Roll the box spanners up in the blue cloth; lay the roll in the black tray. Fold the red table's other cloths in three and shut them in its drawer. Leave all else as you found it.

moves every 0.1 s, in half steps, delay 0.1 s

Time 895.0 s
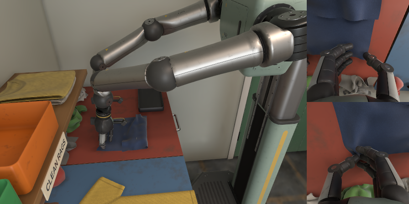C533 R439672479500600497502497400000t500495641i523504643m500511645r477502643e501567508 L446670435488599503499503400027t500523645i523479646m500479647r477479647e510568395

L501504497t500502500i500498500r500498500
L502504499m500499500
L502506499
hold
hold
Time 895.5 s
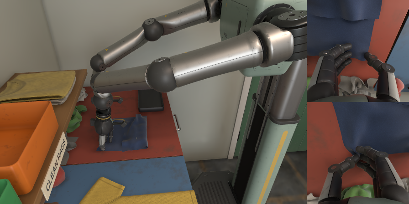C533 R439672479500600497502497400000t500495641i523504643m500511645r477502643e501567508 L445672435488599503499503400030t500525645i523477647m500477647r477477647e510569396

hold
L502500499
L502502499
L503506501
L503508501
L502508499498500501500
hold
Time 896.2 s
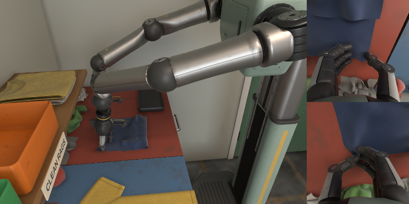C533 R439672479500600497502497400000t500495641i523504643m500512645r477502643e501567508 L445672435488599504499503400030t500525645i523478646m500477647r477477647e510569396

Lt500499500i500498501
Lt500494498i500501500m500503499r500503499
L503506497t500488496i500504500m500506498r500506498
Lt500484495i500506500m500508498r500508498
Lt500486495i500507499m500508498r500508498
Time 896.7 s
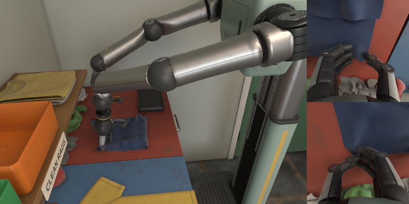C533 R439672479500600497502497400000t500495641i523504643m500512645r477502643e501568508 L445672435488599503499503400020t500518643i523479645m500481646r477480645e510569397

Lt500490497i500507499m500507499r500506499
L503506497t500496500m500504500
Lt500497500i500505500m500503500r500503500
L503506495t500499501i500505500m500502500
L503506495r500502500
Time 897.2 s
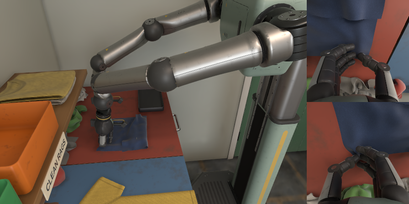C533 R439672479500600497502497400000t500495641i523505644m500512645r477502643e501567508 L445673435488599503499503400001t500507640i523484644m500488645r477487644e510569397

Lt500501501
L503508495t500502502i500503501m500500501r500500501
Lt500498500i500505500m500502500r500502500
Lt500496499i500506500m500503500r500503500
L502506493t500492497i500507500m500505499r500505499
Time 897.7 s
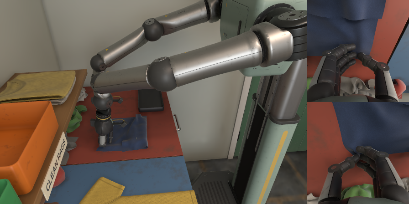C533 R439672479500600497502497400000t500495641i523505644m500512645r477502643e501568508 L445673436488599504499503400000t500508642i523486644m500490645r477489645e510569398

Lt500493497i500508499m500505499r500505499
Lt500493497m500506498r500504499
L504508492i500507499m500507498r500504499
Lt500494497
Lt500494497i500506499
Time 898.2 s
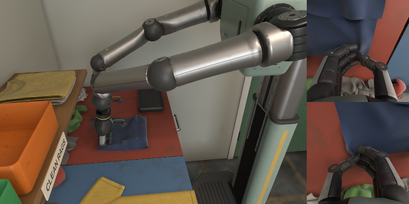C533 R439672479500600497502497400000t500495641i523505644m500512645r477502643e501568508 L445673436488599503499503400000t500503640i523490644m500491646r477496643e510569398

Li500506499m500508497
Lr500501500
Lt500494497
Li500505499
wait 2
R509504501 L506506494m500509497
R513502502 L510506492
R516500503502500499500 L515506493499502498500
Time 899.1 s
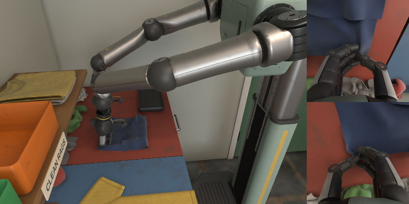C533 R439672479500600497502497400000t500495641i523505644m500512645r477502643e500567509 L445673435488599503499503400000t500502640i523493644m500490646r477498643e510569397

R518498503504500501500m500491498 L517506494499502496500r500501500
R520494502504500501500i500498500 L520506496497500497500t500494497
R519492500504500499500t500508497 L520506496497500497500
R519492500504500499500 L522508495498502494500
R517492501m500490497r500499500 L522508495t500493497i500502500
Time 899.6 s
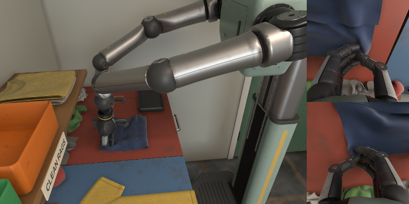C533 R443671479500600500502500400000t500497641i523503644m500512646r477502643e500566515 L449673435491600502498502400000t500502640i523496643m500491646r477498643e510569395

R519494500t500508496i500499499m500489496 L522506497500500494500
R519494500i500498499r500498500 L522506497499500492500i500501500
R517496501t500508496i500498500m500488496 L520508496i500501500m500509497
R515496499 L518508496498500494500r500501500
R515496499 L518508496t500493497i500501500
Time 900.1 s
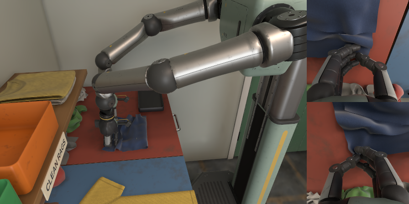C533 R447670479500600500502500400000t500497641i523501643m500513647r477500643e500565520 L452673435496600502498502400000t500502641i523497644m500491646r477498643e510569395

R513496500t500509496r500499500 L516508497499500496500m500510497
L513508496
Rm500487496 Li500501500
Rt500509495i500499500r500499500 Lt500492496r500501500
hold
Rt500510495r500499500 Lm500511497
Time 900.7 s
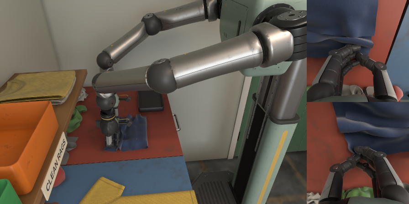C533 R448669479500600500502500400000t500498642i523500643m500513647r477499643e500565521 L453673435497600502498502400000t500502641i523498643m500490646r477500643e510570395

Ri500499500
R502500499
R500500500m500486495r500499500
Ri500499499m500485495
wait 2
Ri500499500
Rt500511494 L508506497
L508502497499500498500
Rr500499500 L508502497
